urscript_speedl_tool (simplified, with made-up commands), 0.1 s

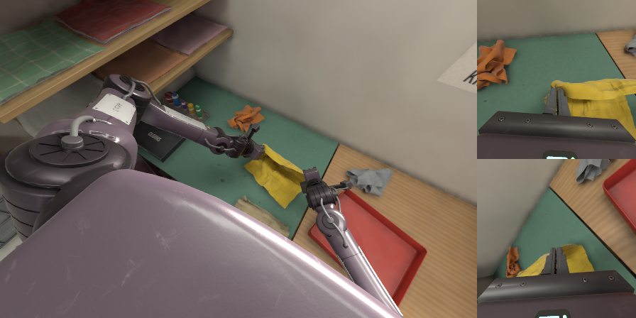R 281 682 320, 22 72 66, 34 58 -74, 2. L 99 715 479, 54 71 46, 65 0 -76, 2. Base. Head 35 59. Camera 834, 0 86 51, 100 0 0

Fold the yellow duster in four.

right: speedl(in_tool([-0.078, 0.059, -0.015, 0.02, -0.08, 0.24]), a=5)
right: rq_move(248)
left: speedl(in_tool([-0.048, 0.002, 0.019, -0.12, 0.00, 0.11]), a=5)
left: rq_move(248)
set_base([0.000, 0.000, 0.00])
set_head([0.00, 0.00])
